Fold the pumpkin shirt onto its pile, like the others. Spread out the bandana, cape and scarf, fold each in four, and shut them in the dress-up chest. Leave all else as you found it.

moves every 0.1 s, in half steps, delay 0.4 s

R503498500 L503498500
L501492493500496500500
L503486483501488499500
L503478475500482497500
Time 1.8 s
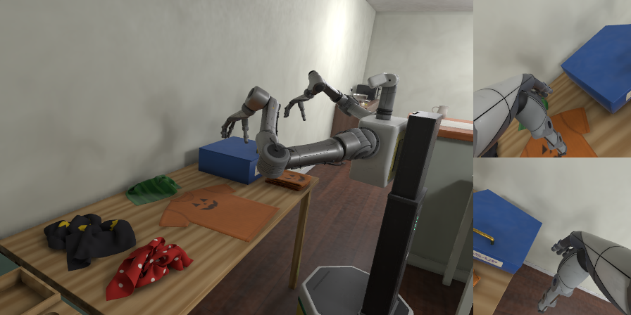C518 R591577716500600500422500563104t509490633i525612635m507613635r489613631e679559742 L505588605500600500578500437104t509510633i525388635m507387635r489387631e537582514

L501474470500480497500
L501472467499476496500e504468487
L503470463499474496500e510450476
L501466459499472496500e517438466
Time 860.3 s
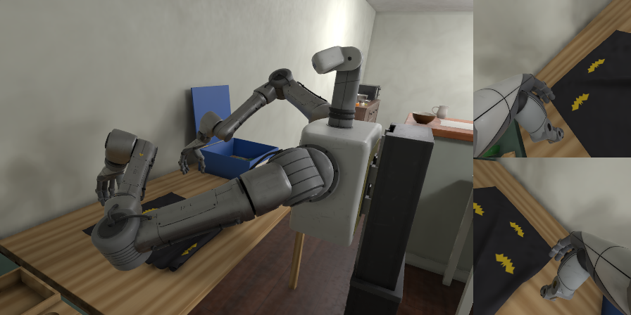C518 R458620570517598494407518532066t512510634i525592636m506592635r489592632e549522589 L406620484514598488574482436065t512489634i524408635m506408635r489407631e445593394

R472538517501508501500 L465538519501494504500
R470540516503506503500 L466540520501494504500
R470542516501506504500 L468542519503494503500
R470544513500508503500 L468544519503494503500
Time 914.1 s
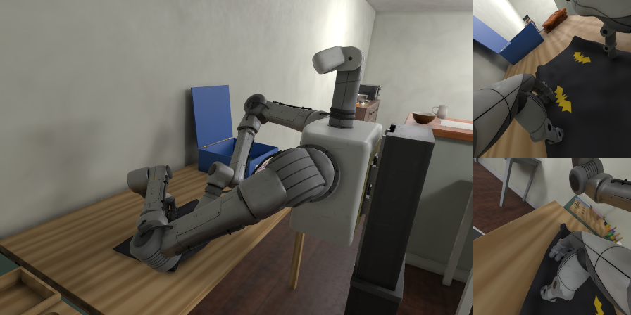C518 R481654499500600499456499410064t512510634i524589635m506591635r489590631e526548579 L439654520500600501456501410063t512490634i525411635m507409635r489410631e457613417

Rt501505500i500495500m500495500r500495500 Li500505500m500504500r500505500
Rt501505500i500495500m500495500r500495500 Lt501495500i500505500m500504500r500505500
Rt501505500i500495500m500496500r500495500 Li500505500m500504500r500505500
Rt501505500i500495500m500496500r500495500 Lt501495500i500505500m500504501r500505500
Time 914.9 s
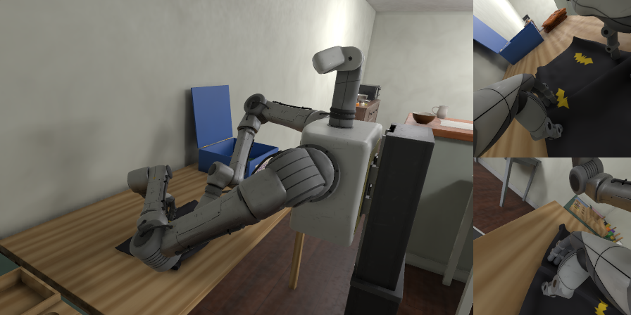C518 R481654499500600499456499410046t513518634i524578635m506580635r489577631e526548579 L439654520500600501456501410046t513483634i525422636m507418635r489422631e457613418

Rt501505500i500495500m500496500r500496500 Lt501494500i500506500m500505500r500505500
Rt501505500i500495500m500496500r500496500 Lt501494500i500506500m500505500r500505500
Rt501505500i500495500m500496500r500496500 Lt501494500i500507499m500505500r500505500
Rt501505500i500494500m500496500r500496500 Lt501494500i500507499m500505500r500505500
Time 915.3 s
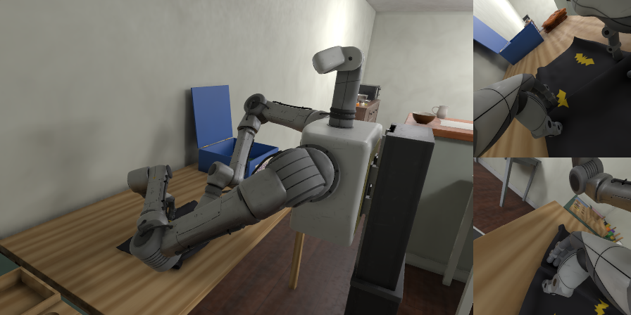C518 R481654499500600499456499410036t514521634i524573635m506575635r489572631e526548579 L439653520500600501456501410036t514479634i525429636m507423635r489429631e457613418

Rt501505500i500494500m500496500r500496500 Lt501493500i500506500m500505500r500505500
Rt501505500i500494499m500496500r500496500 Lt501493500i499505500m500505500r500505500
Rt501505500i500494499m500496500r500496500 Lt501492499i499505500m500505500r500505500
Rt501506500i500494500m500496500r500496500 Lt501491499i500506500m500505500r500505500
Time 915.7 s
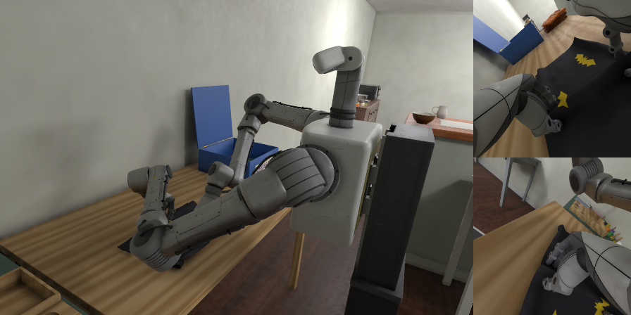C518 R481654499500600499456499410027t514526634i525568636m506570635r489567631e526548579 L439653520500600501456501410026t514475635i525436636m507429635r489435631e457612418

R503504500t501506500m500496500r500495500 Li500506499m500505500r500505500
Rt501506500i500495500m500496500r500495500 Lt501494500i500506499m500505500r500506500
Rt501506500i500494499m500495500r500495500 Lt500498500m500505500r500505500
Rt501506500i500494499m500495500r500495500 Lm500505500
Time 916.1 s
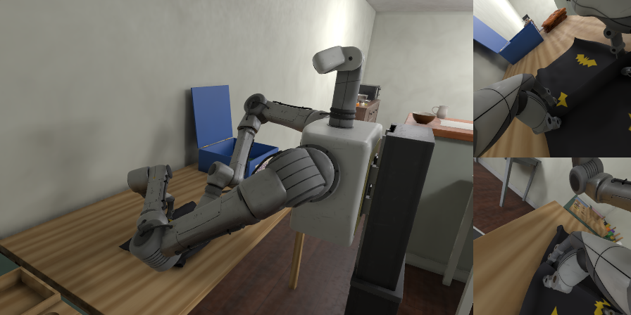C518 R481654499500600499456499410017t515530634i525560635m506565635r489562631e526548579 L439653520500600501456501410014t515469635i525442636m507435635r489441632e457612418

Rt501507500m500495500r500495500 Lm499506500
Rt501503499i500497499m500495500 Lt501494499i499501500m499501500
Rm500495500 Lt503478493i497510496m499505497
Rm500495500 Lt505462485i495518492m499509495
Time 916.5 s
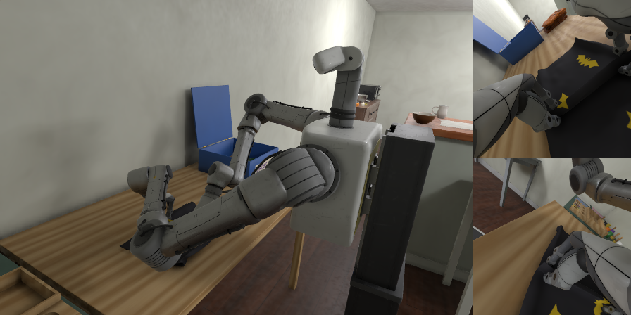C518 R481654499500600499456499410006t516535635i525554635m506559635r489556631e526548579 L439653520500600501456501410009t516467635i526446636m507439636r489447632e457612418

Rt502521494i497492497m500497498 Lt506454476i493524487m499513493
Rt505537486i495484493m500493495 Lt506456477
Rt507547476i493478488m499490492 Lt506457477
Rt507546476i494477488m499489493 Lt506457477
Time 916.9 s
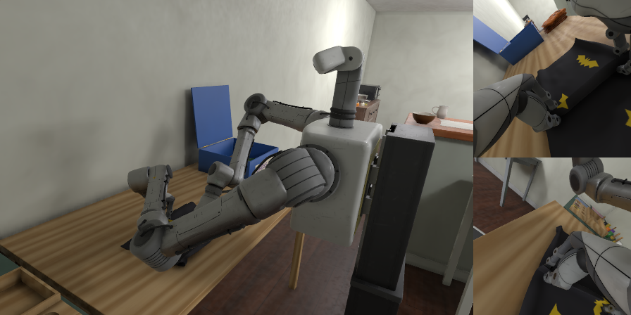C518 R481654499500600499456499410003t516534635i525553635m506554636r489553632e526547579 L439653520500600501456501410004t516465635i525448635m506442635r489448632e457612418

Rt506546476r500491496 Lt506457478m501512495
Rt506545476 Lt506457478
Rt506545476i493476487 Lt506457477
Rt506546476m500488494 Lt506456477m498512494
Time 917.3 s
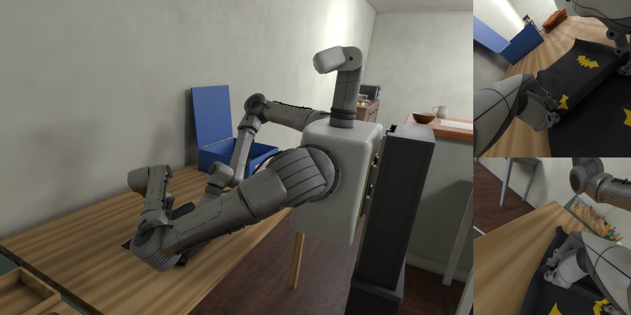C518 R481654499499600500456499410000t516537635i525552635m504554634r489555633e526547579 L439653520500600501456501410001t516462634i525447635m505443634r489447632e457612418

Rt506545476 Lt506456477
Rt506546476 Lt506456477
Rt507546476 Lt506456477i492525486
Rt507546476 Lt506456477
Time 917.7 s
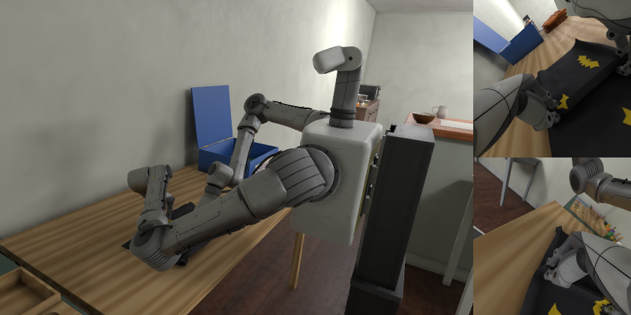C518 R480654499500600499456499410000t516538635i525553635m506554635r489552632e526547579 L439653520500600501456501410000t517462634i526447635m508443635r489447632e457612418

Rt507546476 Lt506456477
Rt507546476 Lt506457477
Rt507546476 Lt506457477
Rt507546476 Lt506457477
Rt507546476 Lt506457477
R504506499t507546476 L499508499t506457477
Rt507546476 Lt506457477
Rt507546476 Lt506457477
Rt507546476 Lt506457477
Rt507546476 Lt506457477
Rt507546476 Lt506457477
Rt507546476 Lt506457477
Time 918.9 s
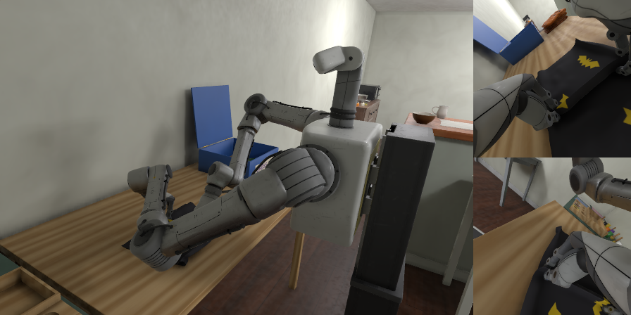C518 R480654499499600499456499410000t516538635i525553635m509554635r489552632e526548579 L439653520500600501456501410000t517461634i526446636m508443635r489447632e457612418

Rt507546476 Lt506457477
Rt507546476 Lt506457477
Rt507546476 Lt506457477
Rt507546476 Lt506457477
Rt507546476 Lt506457477
Rt507546476 Lt506457477
Rt507546476 Lt506457477
Rt507546476 Lt506457477
Rt507546476 Lt506457477
Rt507546476 Lt506457477
Rt507546476 Lt506457477
Rt507546476 Lt506457477
R504500499t507546476 L499504496t506457477
R504492499t507546476 L497494497t506457477
R504478499t507546476 L497482497t506457477
R506462497t507546475 L499466499499500501500t506457477
R506452497t507546476i492476487m496487493 L501454499t506457477m497513494
R504446496501500499500t507546476 L501446499t506458477
R503442497t507547475 L499444499t506458477
R503442497t507547475 L497442500t506457477
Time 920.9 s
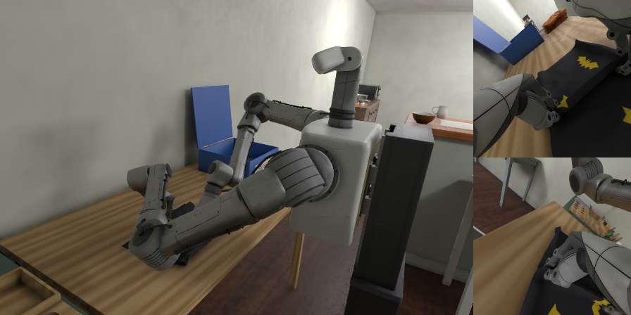C518 R480652499500600499456499410000t516538635i525553635m509554635r489552632e526546579 L439652520500600501456501410000t517461634i526446636m508443635r489447632e456612418

R504442499500502500500t507547475 L497442500497502500500t506457477
R504442499t507547475 L499438501t506457477
R504442499t507547475 L499438501t506458477
R503442500t507547475 L499440501t506458477
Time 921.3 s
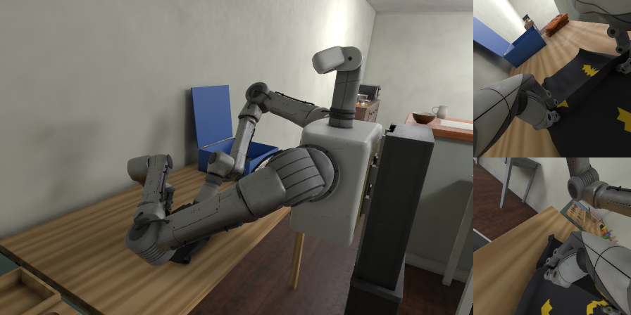C518 R481641499500600500456500410000t516538635i526552635m509554635r489552632e526534578 L439642520500600500455500410000t517460634i526446636m504444635r489448632e453608418

R501442499t507547475 L497440500t506458477
R503442497499502499500t507547475 L497438500t506458477
R503442497t507547475 L497440500t506458477
R501444499t507547475 L499440501501502501500t506458477
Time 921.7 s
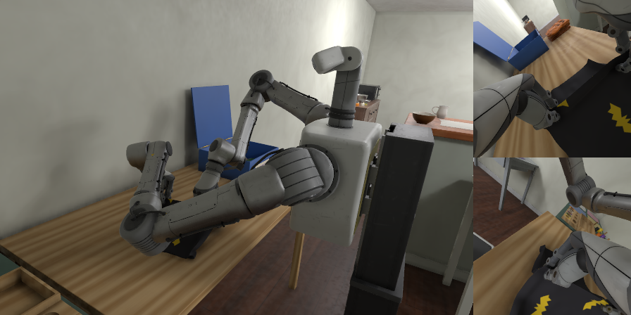C518 R481629499499600500455500411000t516538635i526552635m509554635r489552632e529522576 L439630520500600499455499411000t517460634i526445636m504444635r489448632e450602419

R501444499t507547475 L497442500t506458477
R501446499501502499500t507547475 L497442500t506458477
R500446500t507547475 L496444501t506458477
R497446500t507547475m496486493 L493444504501502501500t506458477
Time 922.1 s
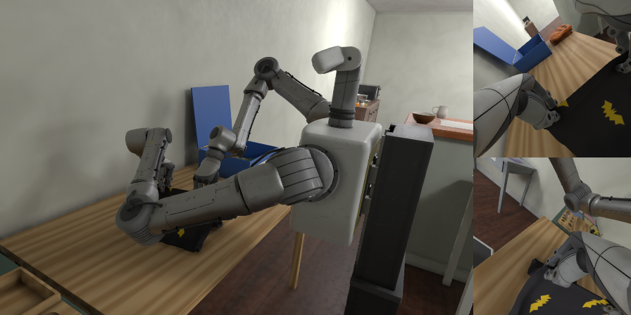C518 R480617499500600499454499411000t516538635i526552635m509554635r489552632e533509572 L438618520500600499455499411000t517460634i526445636m504444635r489448632e447596421

R492446503500502500500t507547475 L487446507503502503500t506458477
R486446506t507547475e514458469 L483444509501502504500t506458477
R482448507500502500500t507547475e511460466 L479444510501502504500t506458477
R476448507t507547475e507462462 L473446513501502504500t506458477
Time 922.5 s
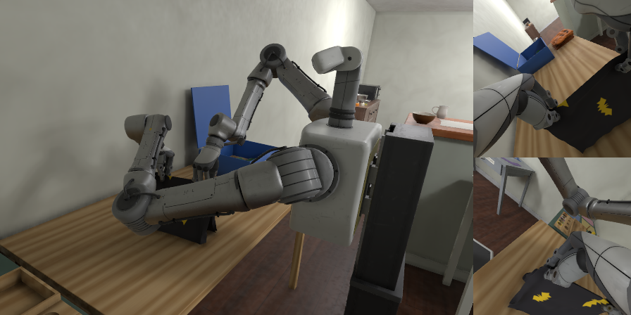C518 R480606499500600500454500411000t516538635i526552635m509554635r489552632e536497566 L438607521500600500454499411000t517460634i526445636m504444635r489448632e445590423

R472448509500502500500t507547475 L470446513501502504500t506458477
R470450510t507547475 L469448514501502504500t506458477
R469454511500504500500t507547475 L468450516504502504500t506458477
R469456511t507547475 L468454516t506458477
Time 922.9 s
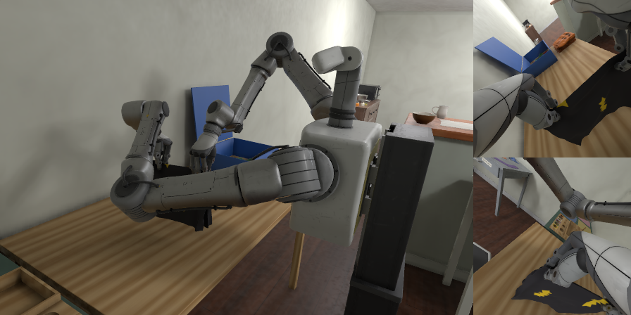C518 R476595501500600499453499412000t516538635i526552635m509554636r489552632e540487559 L435596523498600501453500412000t517460634i526445636m504444635r489448632e443582426

R468458510t507547475e493490479 L466458514503500506500t506458477
R468460510t507547475e490500490 L465460513503500506500t506458477
R466464511t507547475e487508499 L463460514503500506500t506458477
R463466511t507547475e483512500 L462462513503500506500t506458477
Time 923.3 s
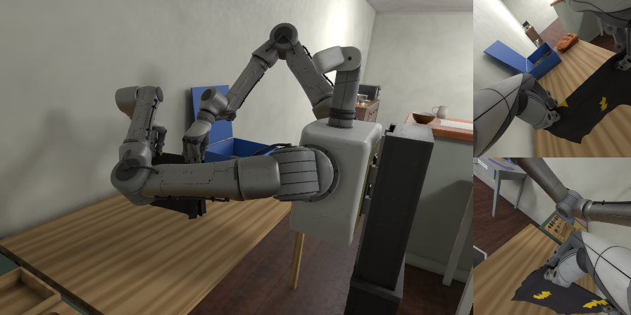C518 R469585503500600499452499412000t516538635i526552635m509554636r489552632e542480552 L428586526496600502451500413000t517460634i526445636m504444635r489448632e442574431

R460468512t507547475e480516500 L458466512503500506500t506458477
R459470510t507547475e477520503 L455468512503500506500t506458477
R459472510t507547475e475522506 L455470512503500506500t506458477
R460476512t507547475e473524507 L456472510501500507500t506458477
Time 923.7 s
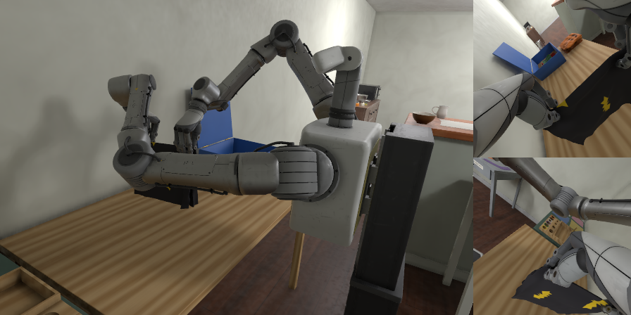C518 R461577506500600499451499413000t516538635i526552635m509554636r489552632e541479549 L421578529494600504451500413000t517460634i526445636m504444635r489448632e442565436

R466480509t507547475e475526509 L463478509503500506500t506458477
R475486506t507547475e477524506 L470482507503500506500t506458477
R484488504t507547475e483518503 L480488503t506458477
Rt507547475e489512503 L492492500t506458477
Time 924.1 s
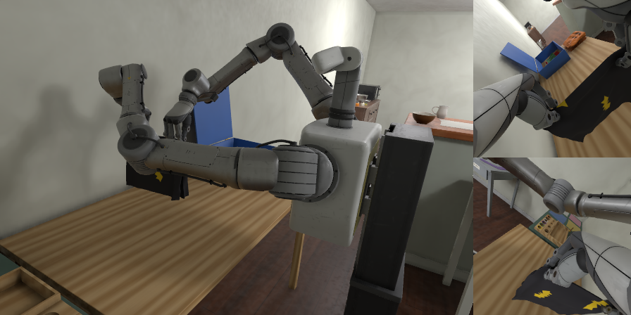C518 R452571509500600499451499413000t516538635i526552635m509554636r489552632e537481549 L411572532491599505451500413000t517460634i526445636m504444635r489448632e444556442

R503496497t507547475 Lt506458477
Rt507547475 Lt506458477
Rt507547475 Lt506458477
Rt507547475 Lt506458477
